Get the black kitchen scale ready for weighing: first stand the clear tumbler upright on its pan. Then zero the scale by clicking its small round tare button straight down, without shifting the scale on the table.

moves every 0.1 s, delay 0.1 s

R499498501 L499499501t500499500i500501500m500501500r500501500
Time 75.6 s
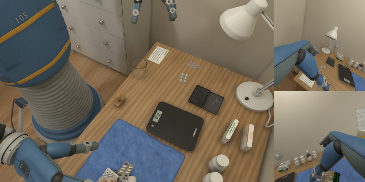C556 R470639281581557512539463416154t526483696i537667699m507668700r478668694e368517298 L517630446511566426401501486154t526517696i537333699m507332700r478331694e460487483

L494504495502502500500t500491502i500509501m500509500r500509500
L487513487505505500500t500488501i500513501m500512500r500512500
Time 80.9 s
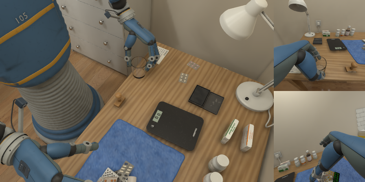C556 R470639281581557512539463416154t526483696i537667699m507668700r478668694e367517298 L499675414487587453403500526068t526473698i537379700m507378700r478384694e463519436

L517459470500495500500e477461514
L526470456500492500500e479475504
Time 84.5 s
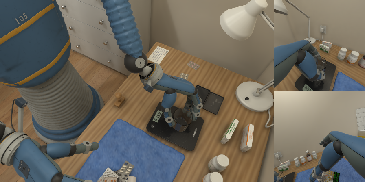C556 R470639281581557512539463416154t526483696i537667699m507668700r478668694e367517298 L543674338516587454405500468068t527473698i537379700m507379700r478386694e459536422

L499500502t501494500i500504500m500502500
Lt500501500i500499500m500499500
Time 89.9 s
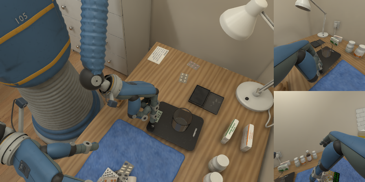C556 R470639281581557512539463416154t526483696i537667699m507668700r478668694e368517298 L512680339528589464420500440000t537430629i532424698m510430620r482436607e464547422

L500522500
L499518501i500499500e504525497
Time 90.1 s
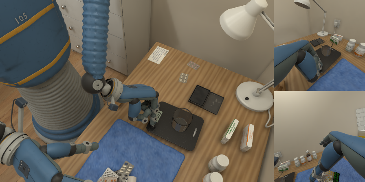C556 R470639281581557512539463416154t526483696i537667699m507668700r478668694e368517298 L512684339528589463420500440000t537430629i532424698m510430620r482436607e464549421

L500513501e506523500
L500507502
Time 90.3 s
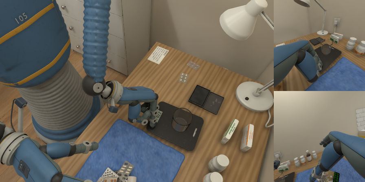C556 R470639281581557512539463416154t526483696i537667699m507668700r478668694e368517298 L512687339528588463420501440000t537431629i532424698m510430620r482436607e465553421

Li499498501
Lt500498499i499497501
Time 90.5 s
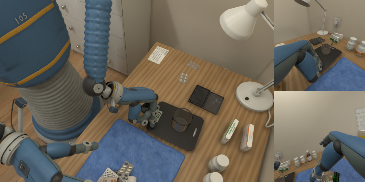C556 R470639281581557512539463416154t526483696i537667699m507668700r478668694e368517298 L512687339529588463420501440000t537431629i532425698m510430620r482436607e466553421

hold
hold
L498494501i499496501
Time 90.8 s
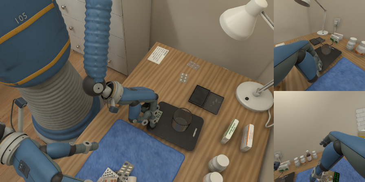C556 R470639281581557512539463416154t526483696i537667699m507668700r478668694e368517298 L512687339529588463420501440000t537431629i532425698m510430620r482436607e466554421

L498483501
L498468502
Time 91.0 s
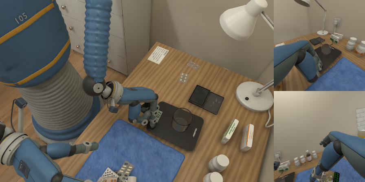C556 R470639281581557512539463416154t526483696i537667699m507668700r478668694e368517298 L512687339528588463420500440000t537431629i532424698m510430620r482436607e466553421

L498454504
L495446508i500499500
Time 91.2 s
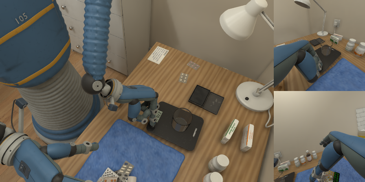C556 R470639281581557512539463416154t526483696i537667699m507668700r478668694e368517298 L512680339529588462420500440000t537431629i532423698m510430620r482436607e466547423

L492444513
L488447516
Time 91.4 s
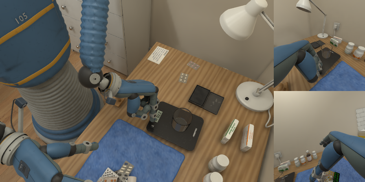C556 R470639281581557512539463416154t526483696i537667699m507668700r478668694e368517298 L511671340528588462420500440000t537431629i532424698m510430620r482436607e466540426

L487451518
L488457517
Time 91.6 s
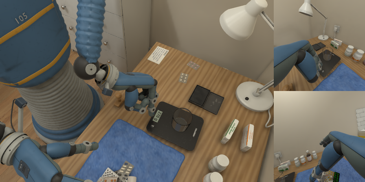C556 R470639281581557512539463416154t526483696i537667699m507668700r478668694e368517298 L509663343528588462420500440000t537431629i532424698m510430620r482436607e466533429

L489464515
L493476510
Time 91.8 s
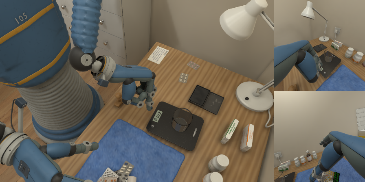C556 R470639281581557512539463416154t526483696i537667699m507668700r478668694e368517298 L507657345528588462420500440000t537431629i532424698m510430620r482436607e465528432

L496487506
hold
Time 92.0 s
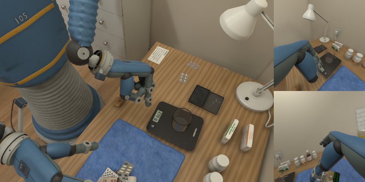C556 R470639281581557512539463416154t526483696i537667699m507668700r478668694e368517298 L506654346528588462420500440000t537431629i532424698m510430620r482436607e465526433

L499498502
hold
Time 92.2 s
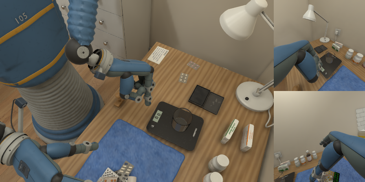C556 R470639281581557512539463416154t526483696i537667699m507668700r478668694e368517298 L506654346528588463420500440000t537431629i532424698m510430620r482436607e465525433

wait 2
Lt500499500i500498501
Lt500498506i498485504m500500506r500500501
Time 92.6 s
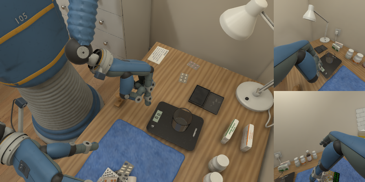C556 R470639281581557512539463416154t526483696i537667699m507668700r478668694e368517298 L506654347528588463420500440000t537431629i532424698m510430620r482436607e465525433

Lt497511544i498463507m499496530r500503520
Lt492548568i499431504m497463565r498483560
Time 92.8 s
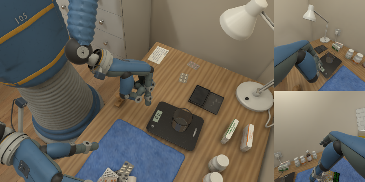C556 R470639281581557512539463416154t526483696i537667699m507668700r478668694e368517298 L506654347528588463420500440000t537429634i531416701m510430625r482436608e465525433

Lt491577555i503426497m497415568r496438582
Lt494573521i507449494m498420542r497401560
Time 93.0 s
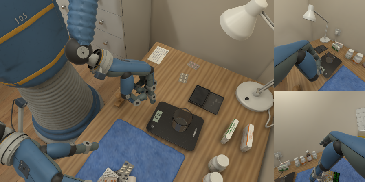C556 R470639281581557512539463416154t526483696i537667699m507668700r478668694e368517298 L506654347528588463420500440042t531458689i530371705m508410675r480431653e465525433

Lt498539500i506475494m500450511r499417522
Lt499515497m500477500
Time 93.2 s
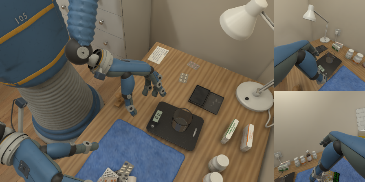C556 R470639281581557512539463416154t526483696i537667699m507668700r478668694e368517298 L506654347528588463420500440139t527508699i535338700m507349700r478358697e465525433

Lt500506499m500487500r500486497
Lt500504499r500495499
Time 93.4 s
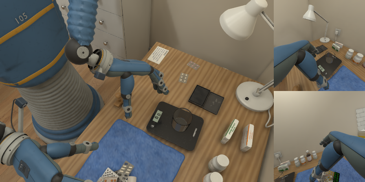C556 R470639281581557512539463416154t526483696i537667699m507668700r478668694e368517298 L506654347528588463420500440151t527514697i537334699m507340700r478336695e465525433

hold
hold
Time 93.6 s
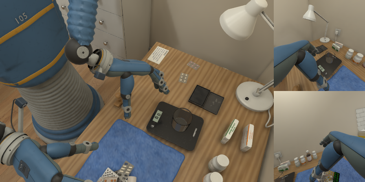C556 R470639281581557512539463416154t526483696i537667699m507668700r478668694e368517298 L506654347528588463420500440154t527517696i537333698m507332700r478332694e465525433

hold
hold
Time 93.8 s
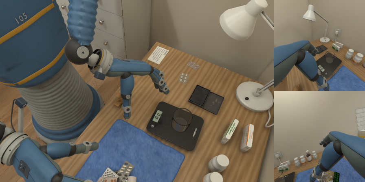C556 R470639281581557512539463416154t526483696i537667699m507668700r478668694e368517298 L506654347528588463420500440154t527518696i537333698m507332700r478331694e465525433

hold
hold
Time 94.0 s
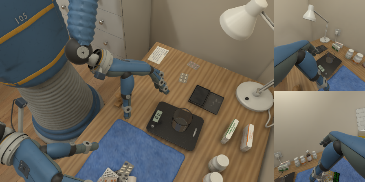C556 R470639281581557512539463416154t526483696i537667699m507668700r478668694e368517298 L506654347528588463420500440154t527518696i537333698m507332700r478331694e465525433

hold
hold
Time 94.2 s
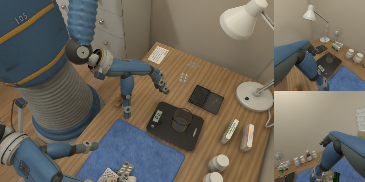C556 R470639281581557512539463416154t526483696i537667699m507668700r478668694e368517298 L506654347528588463420500440154t527518696i537333698m507332700r478331694e465525433

hold
hold
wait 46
done
